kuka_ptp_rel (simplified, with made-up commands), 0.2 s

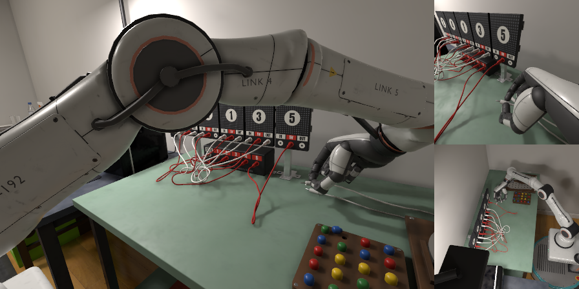R joints 41 51 54 -102 -100 151, 673 -284 826, -17 49 -85, 94 34 1, 0, tips 24 51 154, 26 78 157, 9 64 90, -14 60 80, -31 59 73. Torso joints 328. Base. Camera 131 -386 1097, 77 58 -28, 59 -81 -6

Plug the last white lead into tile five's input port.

PTP_REL {A1 -0.05, A2 -6.10, A3 6.18, A4 -0.91, A5 3.51, A6 0.75}
GRIP(0.2)
SET_index({index_x 0.9, index_y -1.7, index_z -0.4})
SET_middle({middle_x 0.0, middle_y 0.6, middle_z 1.1})
